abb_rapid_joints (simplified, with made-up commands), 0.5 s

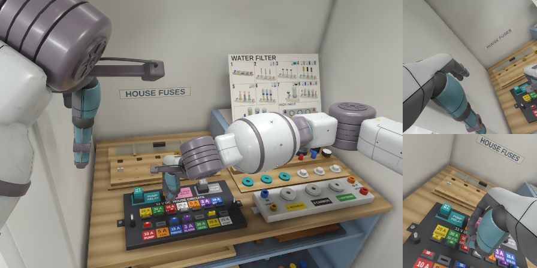R joints 105 17 -92 107 39 -89 107, 695 158 79, 7 15 -99, 98 -21 3, 0, tips 24 46 134, 27 66 136, 9 55 83. L joints 78 72 -14 134 68 -95 38, 575 360 410, 25 9 -96, -97 9 -24, 119, tips 22 14 152, 30 -130 154, 6 -130 154. Torso joints 454. Base. Camera 132 362 650, 75 -41 -52, -44 -90 7
T_ROB_R: MoveAbsJ [105.4,16.6,-91.9,106.5,39.1,-89.1,106.7], v10, fine, tool0;
T_ROB_R: g_MoveTo 0.0;
T_ROB_R: Set_thumb [24.0,46.5,133.8];
T_ROB_R: Set_index [27.5,66.3,136.2];
T_ROB_R: Set_middle [9.0,55.2,83.3];
T_ROB_L: MoveAbsJ [78.5,71.7,-13.8,133.9,67.8,-94.8,38.2], v10, fine, tool0;
T_ROB_L: g_MoveTo 119.0;
T_ROB_L: Set_thumb [21.5,13.7,151.9];
T_ROB_L: Set_index [29.9,-129.7,153.6];
T_ROB_L: Set_middle [5.8,-130.2,154.5];
Set_torso [453.8];
Set_base [0.0,0.0,0.0];

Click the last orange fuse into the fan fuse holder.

T_ROB_R: MoveAbsJ [103.1,12.1,-93.7,109.3,37.2,-94.2,113.5], v150, fine, tool0;
T_ROB_R: g_MoveTo 0.1;
T_ROB_R: Set_thumb [26.0,59.5,126.8];
T_ROB_R: Set_index [30.4,53.3,128.2];
T_ROB_R: Set_middle [9.0,55.2,81.2];
T_ROB_L: MoveAbsJ [78.7,71.6,-13.8,133.8,67.8,-94.9,38.1], v10, fine, tool0;
Set_torso [452.9];
